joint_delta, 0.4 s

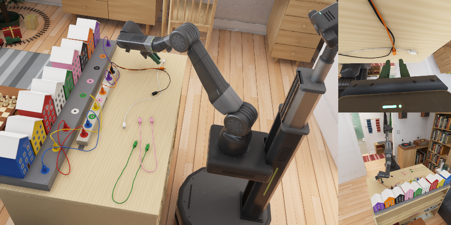R joints 25 56 50 -23 107 -36, 498 -365 927, -64 -11 -76, 18 -98 0, 24. Torso joints 362. Base. Camera 298 1066 1962, 6 -71 -70, -99 -15 7

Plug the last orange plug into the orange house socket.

R498506509490498506500 B500500500
